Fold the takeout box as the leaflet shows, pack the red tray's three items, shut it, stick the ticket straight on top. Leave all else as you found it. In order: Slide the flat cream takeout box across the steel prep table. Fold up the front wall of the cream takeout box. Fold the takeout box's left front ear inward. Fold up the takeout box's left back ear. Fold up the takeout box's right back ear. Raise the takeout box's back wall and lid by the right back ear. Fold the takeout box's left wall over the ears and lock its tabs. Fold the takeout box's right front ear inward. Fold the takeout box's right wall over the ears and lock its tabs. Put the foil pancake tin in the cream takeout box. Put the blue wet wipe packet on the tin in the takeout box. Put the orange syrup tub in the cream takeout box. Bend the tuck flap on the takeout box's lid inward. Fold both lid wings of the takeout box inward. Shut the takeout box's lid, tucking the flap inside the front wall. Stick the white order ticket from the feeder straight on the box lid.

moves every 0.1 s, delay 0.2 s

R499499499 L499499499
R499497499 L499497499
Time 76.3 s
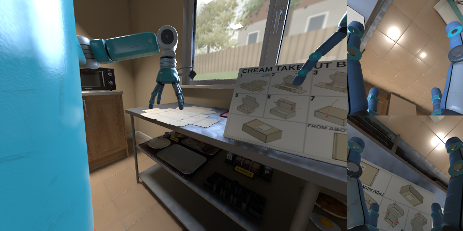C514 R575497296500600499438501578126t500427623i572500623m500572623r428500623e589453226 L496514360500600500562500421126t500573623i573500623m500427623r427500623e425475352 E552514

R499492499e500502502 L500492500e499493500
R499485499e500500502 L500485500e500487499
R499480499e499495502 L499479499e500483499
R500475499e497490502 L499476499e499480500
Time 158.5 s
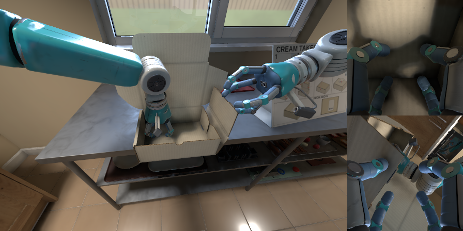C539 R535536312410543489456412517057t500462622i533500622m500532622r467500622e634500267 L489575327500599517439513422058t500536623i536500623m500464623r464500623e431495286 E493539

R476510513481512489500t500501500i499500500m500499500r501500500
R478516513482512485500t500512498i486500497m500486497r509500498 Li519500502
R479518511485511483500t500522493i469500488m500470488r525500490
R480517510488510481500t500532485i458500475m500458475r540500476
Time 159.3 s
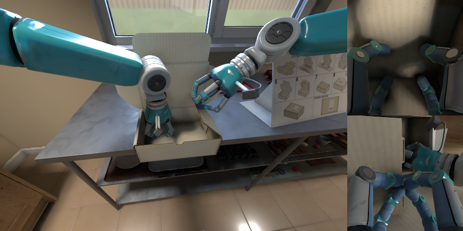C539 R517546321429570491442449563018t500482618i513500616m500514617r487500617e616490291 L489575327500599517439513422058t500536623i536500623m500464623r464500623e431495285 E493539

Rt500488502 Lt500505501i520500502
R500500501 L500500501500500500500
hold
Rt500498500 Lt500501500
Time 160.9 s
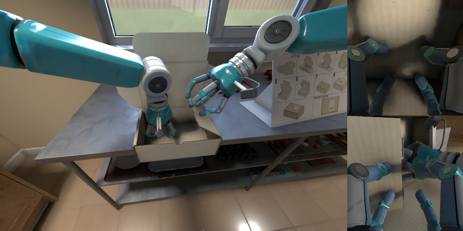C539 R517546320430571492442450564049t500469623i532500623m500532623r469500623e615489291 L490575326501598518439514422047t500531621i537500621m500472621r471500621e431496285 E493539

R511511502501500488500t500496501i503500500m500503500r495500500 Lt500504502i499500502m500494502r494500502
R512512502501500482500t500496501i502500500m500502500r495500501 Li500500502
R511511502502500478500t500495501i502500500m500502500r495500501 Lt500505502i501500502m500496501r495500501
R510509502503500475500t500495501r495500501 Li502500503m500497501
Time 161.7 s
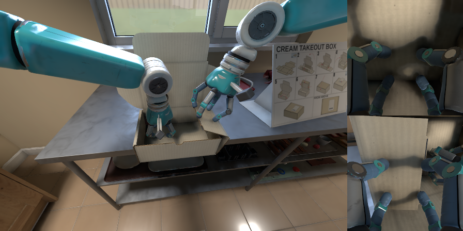C539 R526553322471596497424479562061t500462624i537500623m500536623r461500623e607479299 L491575326500598518439514422049t500529621i533500621m500467623r467500623e431496285 E493539

R508512501498500516500t500501500i502500500m500503501r502500500
R501512500500500513500t500501500m500502500e513512490
R495514500504500502500t500502500i498500500m500498500r503500500
R491521499506500490500t500506499i492500499m500491498r508500499
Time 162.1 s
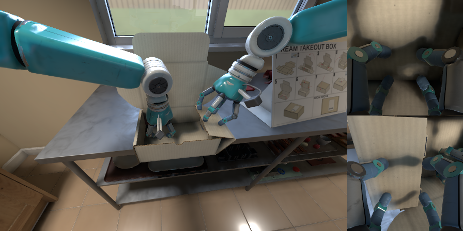C539 R531557322461592496427472563065t500462623i539500623m500540624r461500623e611482296 L490576326500598518439514422050t500529621i533500621m500466623r465500623e431496285 E493539

R489528499508500481500t500513498i480500495m500480495r519500495
R489533500509501482500t500523494i467500487m500467487r534500487
R500501504498500503500t500533487i457500479m500462478r539500478 L499501503499500500500
Rt500529490i470500486m500472484r528500483
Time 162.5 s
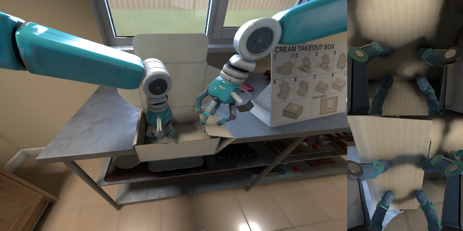C539 R529559322480598503422482560048t500466620i532500619m500527621r472500621e605480301 L490576327500598519439515422050t500529621i533500621m500465623r465500623e431496286 E493539

Rt500513495i487500495m500488494r512500494
Rt500501502i491500498m500491497r508500497
Ri491500496r509500496
Rt500477510i526500511m500526511r474500511
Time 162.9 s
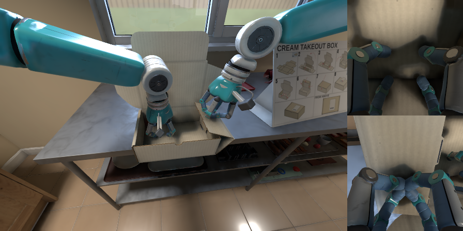C539 R530558322475597500423480561001t500492612i506500612m500506612r494500612e606479299 L491575327500599517439514422054t500533622i534500622m500465623r465500623e431495285 E493539

Rt500471510i530500510m500529510r471500510 Lt500503501
Rt500469508i527500509m500526508 Li503500501m500499500
Rt500476504
Rt500481502i508500501
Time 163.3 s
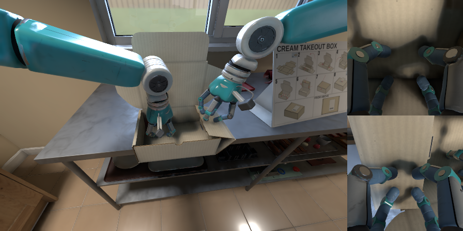C539 R530558323474597501424479561040t500473621i526500621m500527622r474500622e607479299 L491575327500598517439514422054t500533622i534500622m500465623r465500623e432496285 E493539

R501502498500500499500r498500500 L499503499
R502502498500501497500t500495501i500500499m500498500r502500500 L499507499
R502501498500501494500t500502500i495500499m500494499r506500499 L498510499
R503500499500500493500i503500501m500503500r497500500 L498510499
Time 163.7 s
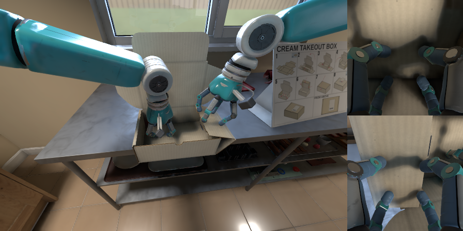C539 R530557322475597501423480561065t500456623i535500623m500534623r466500623e607479299 L491575327500598518439514422055t500533622i534500622m500465623r465500623e432496285 E493539

R503499501500500493500i508500501m500508500r492500500
R503498501500501493500i510500502 L498510499
R503499500499501493500t500498500i512500501m500507500r493500500
R503500501i511500500m500505500r495500500
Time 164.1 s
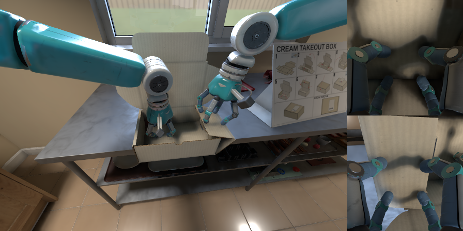C539 R532557322485599501422488562064t500460623i536500623m500537623r463500623e604478301 L491575327500599517439514422055t500533621i534500621m500465623r465500623e432496285 E493539

R503500501t500496500i512500500m500505500r495500500
R503500500t500496500i512500500m500505500r495500500
R502500500500500501500t500496500i511500500m500505500r495500500
R502501500t500495500i511500499m500505500r495500500
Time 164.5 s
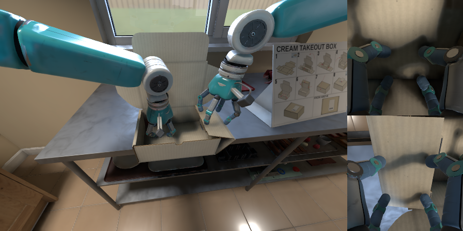C539 R533557322490599500422492562073t500457623i545500623m500543623r457500623e602477302 L491575327500599517439513422055t500533621i534500621m500465623r465500623e432496285 E493539

R502501501500499501500t500495500i510500499m500505500r495500500
R502501501500499502500t500495500i509500499m500505500r495500500
R502500501t500495500i508500500m500505500r495500500
R502500501500500501500t500495500i506500500m500505500r495500500
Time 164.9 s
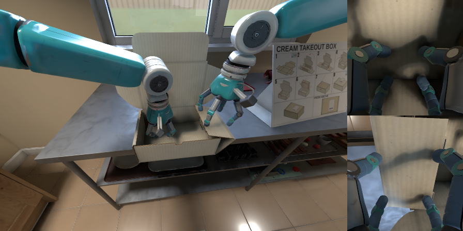C539 R534557322488599500422490562084t500451623i555500622m500549623r451500623e604477301 L491575327500599517439513422055t500533621i534500621m500465623r465500623e432496285 E493539

R502500501500500501500t500496500i504500500m500505500r495500500
R502501501500500502500t500496500i503500500m500505500r495500500
R502501501t500496500m500505500r495500500
R502500500500500501500t500495500i503500500m500505500r495500500
